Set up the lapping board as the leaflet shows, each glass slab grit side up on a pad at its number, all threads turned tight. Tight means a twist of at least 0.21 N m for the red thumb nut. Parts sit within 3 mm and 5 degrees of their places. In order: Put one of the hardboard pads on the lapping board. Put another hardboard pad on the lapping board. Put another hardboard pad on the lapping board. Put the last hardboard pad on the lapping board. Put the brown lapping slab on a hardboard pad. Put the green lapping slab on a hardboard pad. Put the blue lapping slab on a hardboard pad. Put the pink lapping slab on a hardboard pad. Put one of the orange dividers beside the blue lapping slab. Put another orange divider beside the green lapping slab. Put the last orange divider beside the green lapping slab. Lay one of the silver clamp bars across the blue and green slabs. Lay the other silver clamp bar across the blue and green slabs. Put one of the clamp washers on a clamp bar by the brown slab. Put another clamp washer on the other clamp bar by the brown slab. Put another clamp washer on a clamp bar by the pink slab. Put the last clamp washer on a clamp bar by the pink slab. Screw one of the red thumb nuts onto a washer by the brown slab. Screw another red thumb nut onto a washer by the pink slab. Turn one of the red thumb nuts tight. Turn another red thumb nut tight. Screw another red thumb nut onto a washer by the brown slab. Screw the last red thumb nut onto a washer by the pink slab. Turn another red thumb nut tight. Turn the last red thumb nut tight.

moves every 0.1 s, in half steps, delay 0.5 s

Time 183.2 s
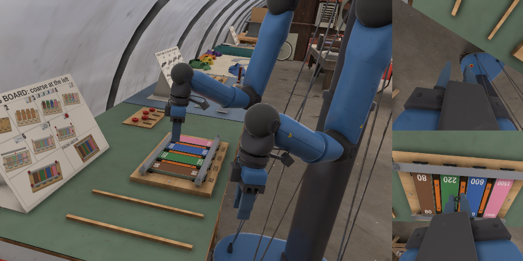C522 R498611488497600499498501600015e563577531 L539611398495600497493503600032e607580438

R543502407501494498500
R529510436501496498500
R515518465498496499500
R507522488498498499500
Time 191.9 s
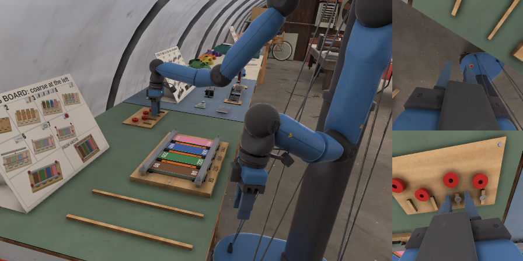C522 R466628603500600500521500598029e537565566 L539611398495600497493503600032e607580438

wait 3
R500488500
R501470498
R505446491
R510430478
R525434447500496500500
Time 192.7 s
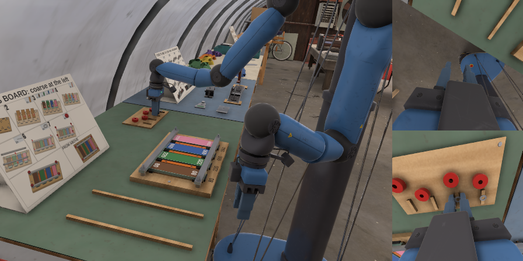C522 R466628603500600500521500598015e537565566 L539611398495600497493503600032e607580438

R538450416501492503500
R546474397501492503500
R550492390500492500500
R551500388499490502500
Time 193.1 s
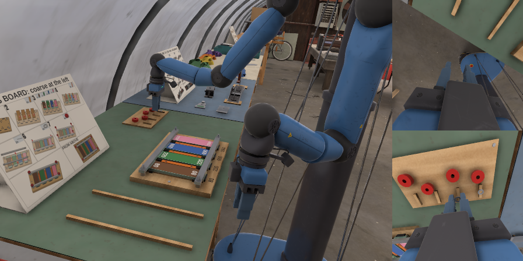C522 R467618601500600500521500598015e539566565 L539611398495600497493503600032e607580438

R551502388499490502500
R551502388499490502500
R551500388498490503500
R546500397496492503500
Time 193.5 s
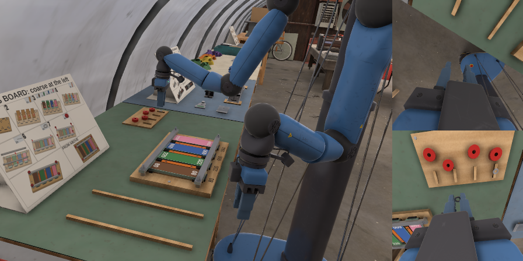C522 R476611580498600502516499599015e550574554 L540611398495600497493503600032e607580438

R540504412497494501500
R526514441498494499500
R515522469
R507522488498500495500
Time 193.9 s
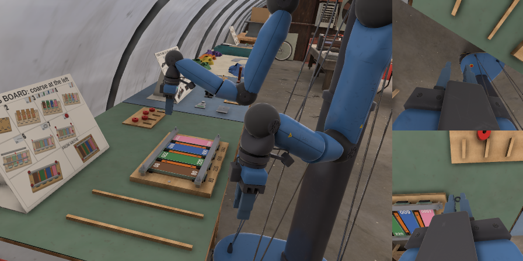C522 R487611556495600501508499600015e565578546 L539611398495600497493503600032e607580438

R502518497499500493500
R500516500499500493500
R502514501500500496500
hold
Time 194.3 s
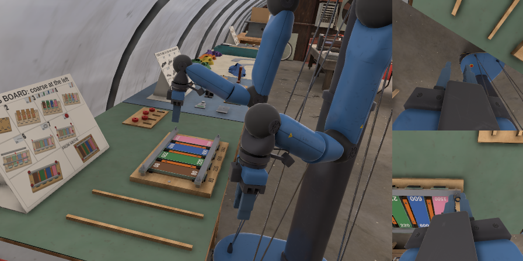C522 R494613543495600500504500600015e572579544 L540611398495600497493503600032e607580438

hold
hold
R500500500
hold
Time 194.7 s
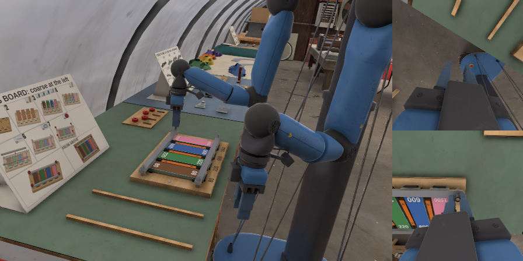C522 R494617542500600500505500600015e571579544 L539611398495600497493503600032e607580438

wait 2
R501502498
R500504500
R500506500
R500508500
R500510500
R500510500
